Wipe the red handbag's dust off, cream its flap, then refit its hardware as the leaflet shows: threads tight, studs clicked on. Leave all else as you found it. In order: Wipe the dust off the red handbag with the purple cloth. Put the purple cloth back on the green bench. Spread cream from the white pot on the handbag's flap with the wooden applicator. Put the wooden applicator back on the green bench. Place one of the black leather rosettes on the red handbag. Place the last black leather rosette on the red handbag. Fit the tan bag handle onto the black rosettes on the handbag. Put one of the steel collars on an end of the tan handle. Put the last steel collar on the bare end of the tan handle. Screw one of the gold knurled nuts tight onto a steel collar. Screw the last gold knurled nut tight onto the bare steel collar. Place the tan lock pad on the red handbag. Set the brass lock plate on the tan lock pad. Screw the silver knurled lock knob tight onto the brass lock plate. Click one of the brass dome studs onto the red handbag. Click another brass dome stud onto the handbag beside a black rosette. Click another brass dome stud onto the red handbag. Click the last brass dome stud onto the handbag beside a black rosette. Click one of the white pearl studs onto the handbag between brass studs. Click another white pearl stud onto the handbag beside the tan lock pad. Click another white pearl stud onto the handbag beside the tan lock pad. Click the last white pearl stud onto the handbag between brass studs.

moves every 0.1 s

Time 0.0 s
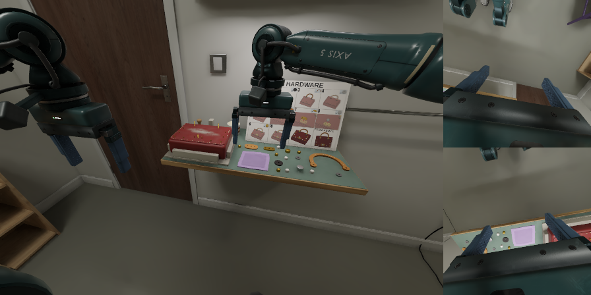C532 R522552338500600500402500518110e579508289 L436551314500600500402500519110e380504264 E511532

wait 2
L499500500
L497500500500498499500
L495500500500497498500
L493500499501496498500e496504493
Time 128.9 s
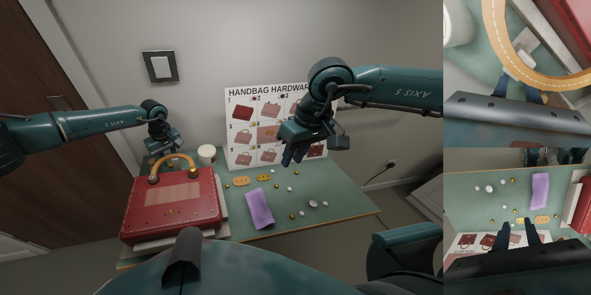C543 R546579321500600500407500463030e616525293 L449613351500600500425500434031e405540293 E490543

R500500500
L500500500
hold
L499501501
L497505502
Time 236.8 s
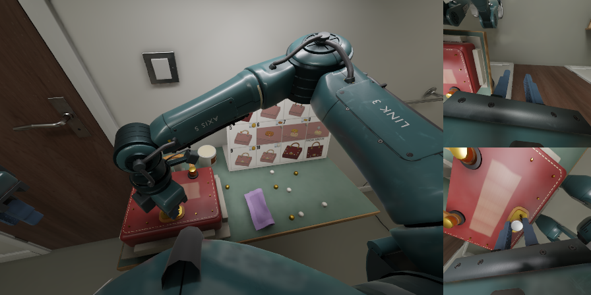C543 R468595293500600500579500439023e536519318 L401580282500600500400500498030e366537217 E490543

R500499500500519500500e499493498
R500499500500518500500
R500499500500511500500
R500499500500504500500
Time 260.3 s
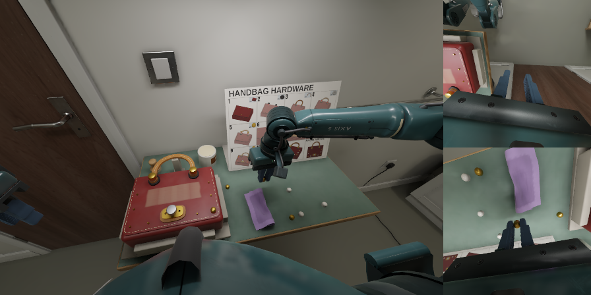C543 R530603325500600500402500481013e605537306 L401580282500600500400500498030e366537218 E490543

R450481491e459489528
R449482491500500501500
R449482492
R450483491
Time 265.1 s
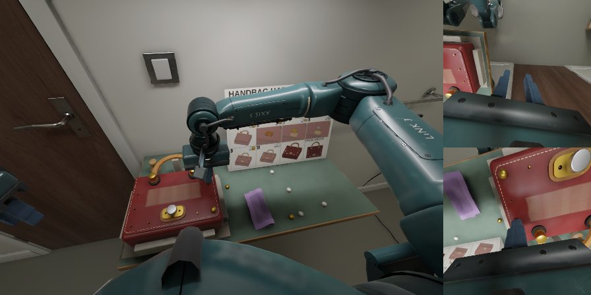C543 R489595318499600500402499481000e564533323 L401580282500600500400500498030e365537218 E490543

R501516499
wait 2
R501507500
R500499500499500499522
R500498500
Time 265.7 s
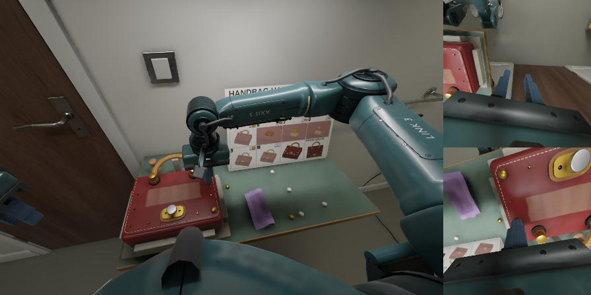C543 R489595318500600500402500480003e564533323 L401580282500600500400500498030e366537217 E490543

hold
hold
R500499500
hold
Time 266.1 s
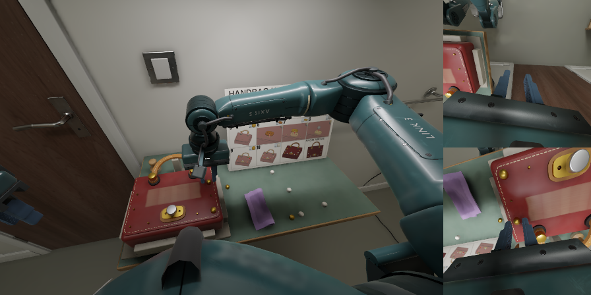C543 R489595318500600500402500481022e564532323 L401580282500600500400500498030e366537218 E490543

R500500500
R500505500
R500509500
R500509500
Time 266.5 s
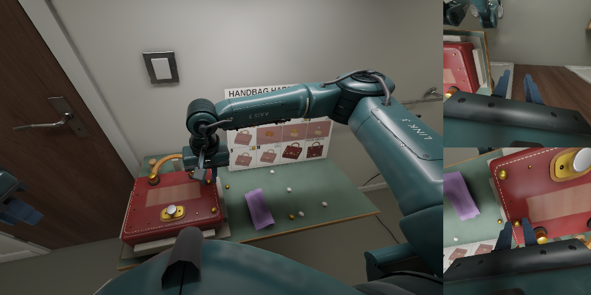C543 R489597318500600500402500481022e564533323 L401580282500600500400500498030e366537218 E490543

R500506500
hold
hold
R500501500500500500478
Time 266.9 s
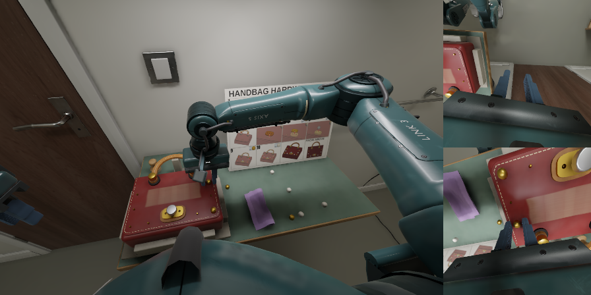C543 R489598318500600500402500481022e564534323 L401580282500600500400500498030e366537218 E490543

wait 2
R500500500
hold
R500499500
R500498500
hold
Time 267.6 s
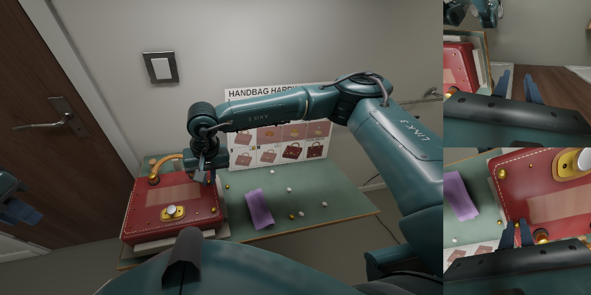C543 R489598318500600500402500481013e564534323 L401580282500600500400500498030e366537218 E490543

hold
R500500500
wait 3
R500500500500500500510
R500500500500500500509
hold
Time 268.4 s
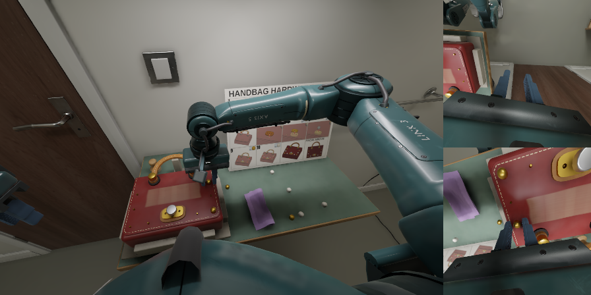C543 R489598318500600500402500481022e564534323 L401580282500600500400500498030e366537218 E490543

hold
R502496501
R505487503500501500500
R507483505500505500500
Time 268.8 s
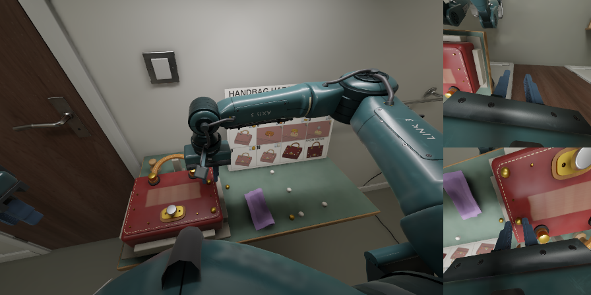C543 R490596318500600500402500481022e565533322 L401580282500600500400500498030e366537217 E490543

R505489504500511500500
R504497502500516500500
R504501502500519500500
R504501503500519500500
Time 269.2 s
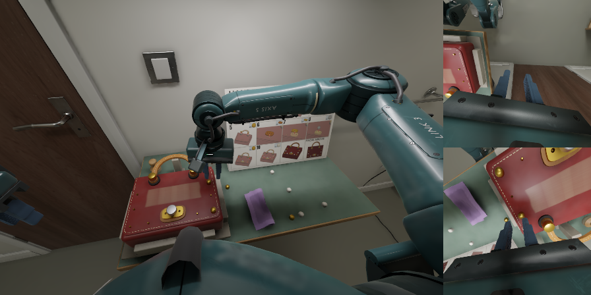C543 R492593320500600500400500506022e568532322 L401580282500600500400500498030e366537218 E490543

R504501503500519500500
R504501503500519500500
R505501503500519500500
R505502503500518500500
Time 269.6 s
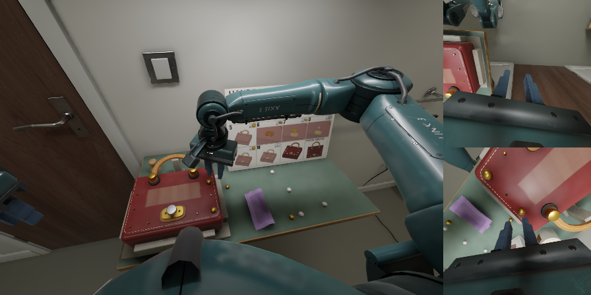C543 R494593321500600500406500533022e569532322 L401580282500600500400500498030e366537218 E490543

R505502503500518500500
R505502504500519500500
R506502504500519500500
R506503504500519500500e504498499
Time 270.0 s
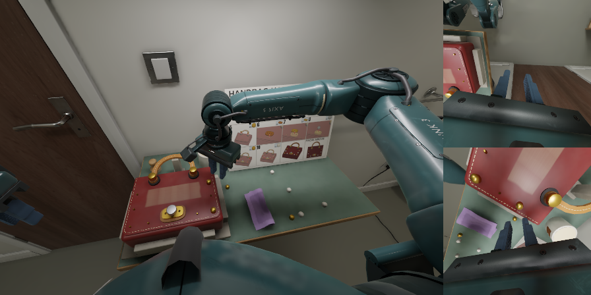C543 R497594323500600500418500557022e572532321 L401580282500600500400500498030e366537218 E490543

R506503503500518500500e503498499
R505503504500518500507e503499499
R505504503500519500500
R505504504500519500500
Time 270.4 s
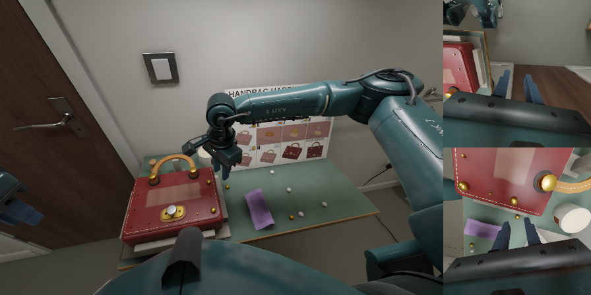C543 R499596324500600500437500578029e574532321 L401580282500600500400500498030e366537217 E490543

R505505503500519500500
R505505503500519500500
R504505502500518499500
R504506502500518499500
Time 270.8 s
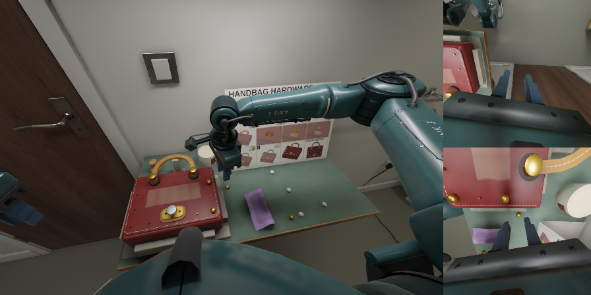C543 R501598325500600500460500592029e575533321 L401580282500600500400500498030e366537217 E490543

R504507503500518500500
R505512503501516500500
R506525504501511500500
R506534504500506500500
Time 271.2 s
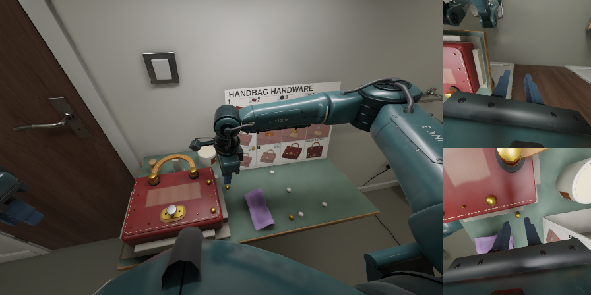C543 R503606327500600500479500598029e576536320 L401580282500600500400500498030e366537218 E490543

R505533503
R502523501e499507501
R500511500e499502500
hold
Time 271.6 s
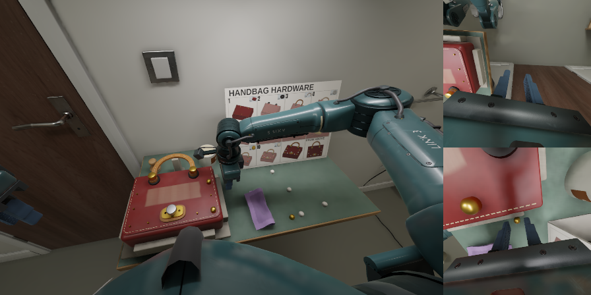C543 R504613327500600500481500598029e576540321 L401579282500600500400500498030e366537218 E490543

hold
hold
R500507500
R500512499
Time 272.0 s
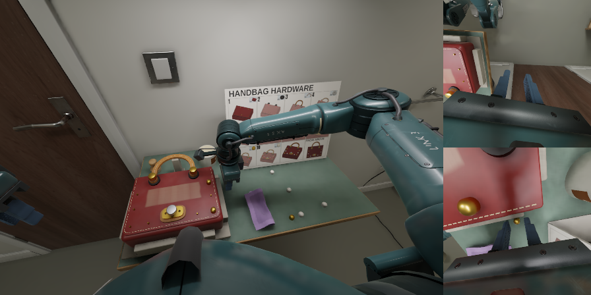C543 R504616327500600500481500598029e576541321 L401580282500600500400500498030e366537218 E490543

R500514499
R500510500
R500506500
R500502500
